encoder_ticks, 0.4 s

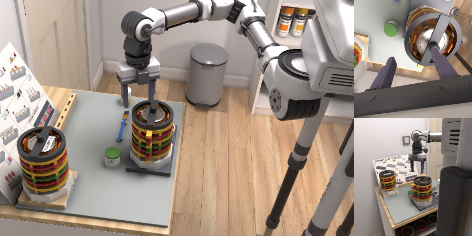R joints 70 103 -81 116 -69 90 108, 648 -58 256, -5 8 -100, -87 -49 0, 66. Torso joints 668. Base. Camera 512 894 1005, 2 -77 -64, -99 -9 8
2849,3223,1127,3373,1262,3077,3281,66,668,0,0,2048

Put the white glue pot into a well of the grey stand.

2737,3163,1106,3244,1247,3158,2886,68,667,0,0,2048
